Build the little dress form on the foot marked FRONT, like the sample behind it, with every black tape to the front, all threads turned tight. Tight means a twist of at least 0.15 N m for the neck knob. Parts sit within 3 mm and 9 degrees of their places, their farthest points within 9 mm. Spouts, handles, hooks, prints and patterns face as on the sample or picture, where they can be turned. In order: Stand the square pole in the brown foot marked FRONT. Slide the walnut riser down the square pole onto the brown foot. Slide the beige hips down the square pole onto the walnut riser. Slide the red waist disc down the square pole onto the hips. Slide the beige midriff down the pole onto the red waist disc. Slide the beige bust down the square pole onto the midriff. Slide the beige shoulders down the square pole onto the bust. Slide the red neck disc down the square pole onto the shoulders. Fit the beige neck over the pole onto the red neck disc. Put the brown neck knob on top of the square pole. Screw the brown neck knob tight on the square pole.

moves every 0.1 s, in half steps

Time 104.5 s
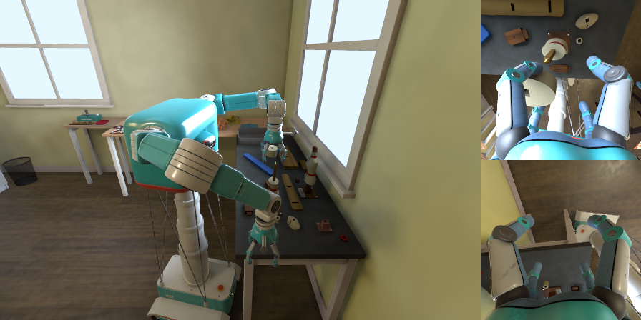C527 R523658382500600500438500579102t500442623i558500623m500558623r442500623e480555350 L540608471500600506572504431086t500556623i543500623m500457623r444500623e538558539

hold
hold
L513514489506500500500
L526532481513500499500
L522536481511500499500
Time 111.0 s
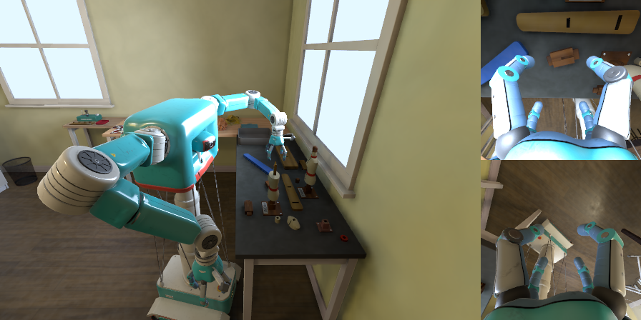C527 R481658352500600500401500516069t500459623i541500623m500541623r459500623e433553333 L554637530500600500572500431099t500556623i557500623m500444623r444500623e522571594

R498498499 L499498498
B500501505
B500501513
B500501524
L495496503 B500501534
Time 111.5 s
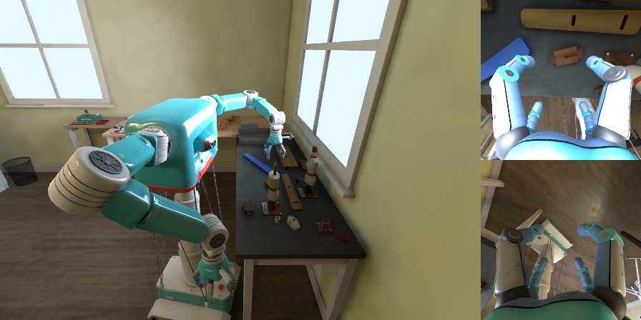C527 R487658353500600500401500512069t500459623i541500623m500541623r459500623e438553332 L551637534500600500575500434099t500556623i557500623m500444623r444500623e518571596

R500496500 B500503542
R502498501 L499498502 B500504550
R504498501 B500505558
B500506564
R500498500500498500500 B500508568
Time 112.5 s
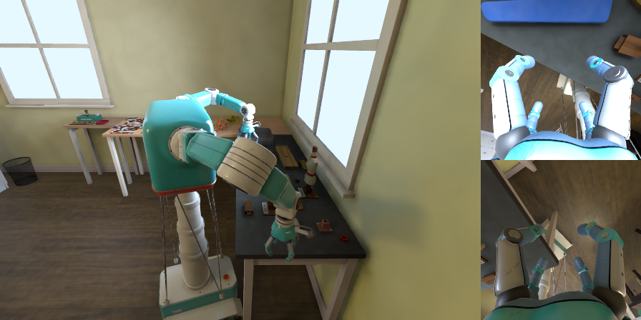C527 R539658386500600500406500465069t500459623i541500623m500541623r459500623e507553345 L515637576500600500597500475099t500556623i557500623m500444623r444500623e457570616

B502521579
B502523576
B503525570
B504527570
B505529561
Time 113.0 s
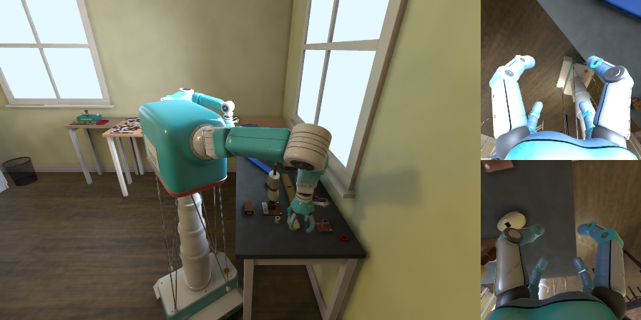C527 R564658420500600501422500438069t500459623i541500623m500541623r459500623e543553369 L482637594500600500600500507099t500556623i557500623m500444623r444500623e416570614

B505531548
B504532540
R499498498 B504534530
L501498498 B503535528
B502537519
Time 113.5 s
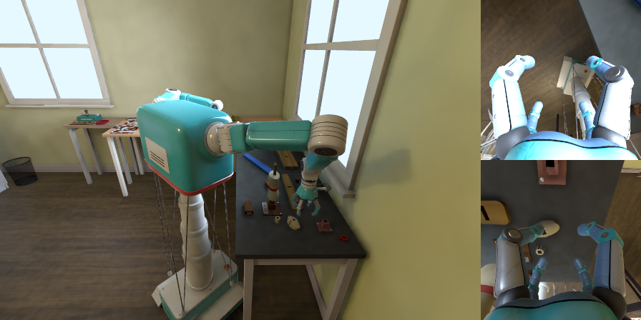C527 R573658439500600500432500427069t500459623i541500623m500541623r459500623e562553388 L466637599500600500598500521099t500556623i557500623m500444623r444500623e396570608

R499498496 B501537510
R498498493500502500500
L497496497
hold
L502498501
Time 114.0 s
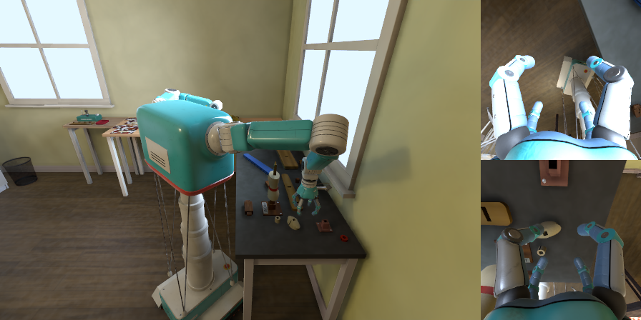C527 R574658440500600500432500427069t500459623i541500623m500541623r459500623e564553390 L465637599500600500598500522099t500556623i557500623m500444623r444500623e395571608

hold
hold
hold
hold
hold
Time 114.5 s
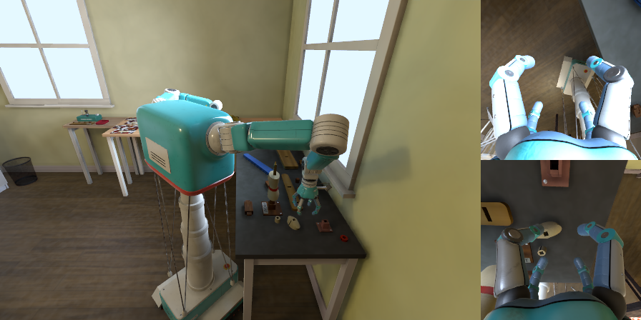C527 R574658441500600500432500426069t500459623i541500623m500541623r459500623e564553390 L465637599500600500597500523099t500556623i557500623m500444623r444500623e395571607

R492516512500492500500 B500500500
R485536525500482500500e526526534
R481554538500474500500
R480562542501472498500
R479552538501474498500
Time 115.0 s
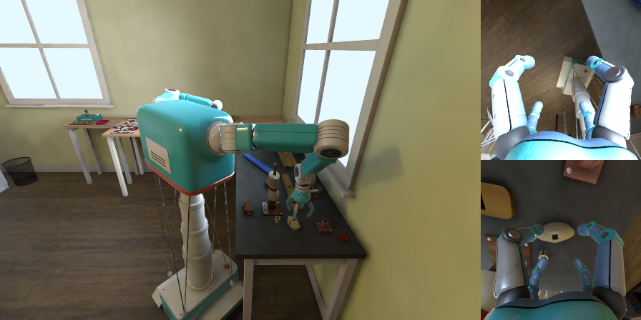C527 R570670449500600500448500415069t500459623i541500623m500541623r459500623e571560401 L465637599500600500597500523099t500556623i557500623m500444623r444500623e394571607

R484538527500480500500
R492518514
R497504503
R498498499
hold
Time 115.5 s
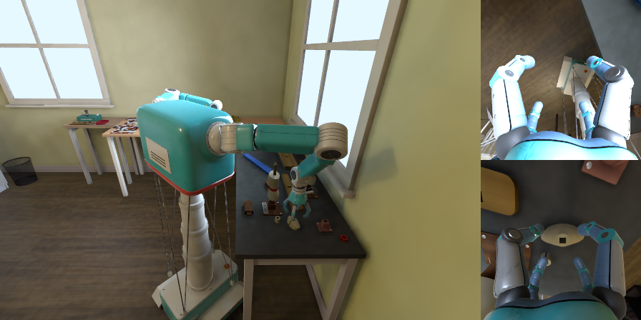C527 R568674452500600500453500412069t500459623i541500623m500541623r459500623e573564406 L465637599500600500597500523099t500556623i557500623m500444623r444500623e394571607

hold
hold
hold
hold
R495520495501498498500
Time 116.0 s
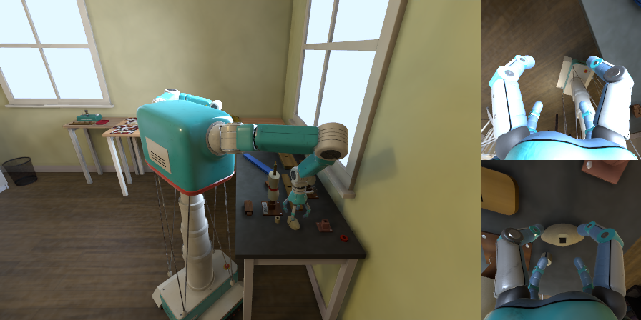C527 R568675452500600500453500412069t500459623i541500623m500541623r459500623e573564406 L465637599500600500597500523099t500556623i557500623m500444623r444500623e394571607

R491546489
R490556491500498500500
R495548496
R498528499
hold
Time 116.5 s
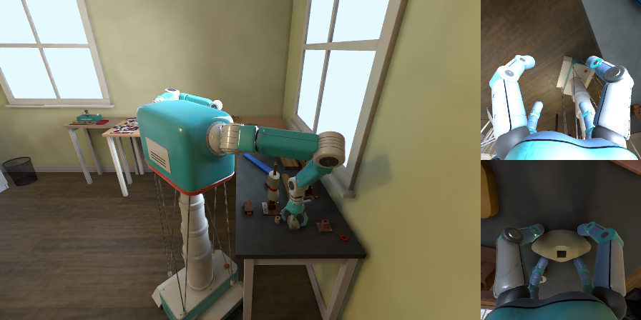C527 R567686450500600500454500411069t500459623i541500623m500541623r459500623e575573410 L465637599500600500597500523099t500556623i557500623m500444623r444500623e394571607

hold
hold
hold
hold
Rt500504500i496500500m500496500r504500500
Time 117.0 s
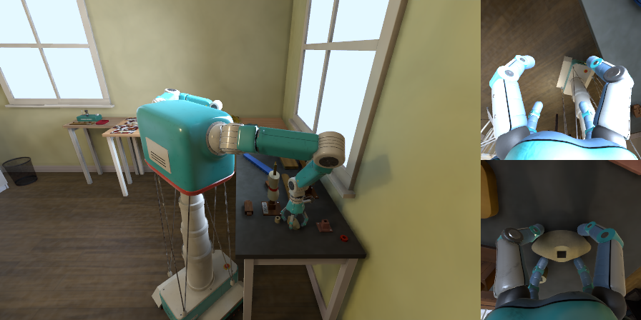C527 R567686450500600500454500411069t500459623i541500623m500541623r459500623e575573410 L465637599500600500597500523099t500556623i557500623m500444623r444500623e394571607

Rt500505500i495500500m500495500r505500500
Rt500505500m500495500r505500500
Rt500505500i495500500m500495500r505500500
Rt500505500i495500500m500495500r505500500
Rt500505500i495500500m500494500r506500500
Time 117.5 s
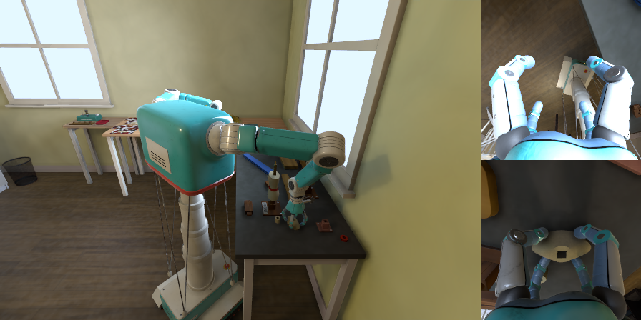C527 R567686450500600500454500411055t500466623i534500623m500534623r466500623e575573410 L465637599500600500597500523099t500556623i557500623m500444623r444500623e394571607

Rt500505500i495500500m500494500r506500500
Rt500503499i496500499m500495498r505500498
Rt500509497i486500496m500485495r514500495
Rt500516494i477500491m500477491r523500491
R498494499t500518493i475500490m500475490r525500490
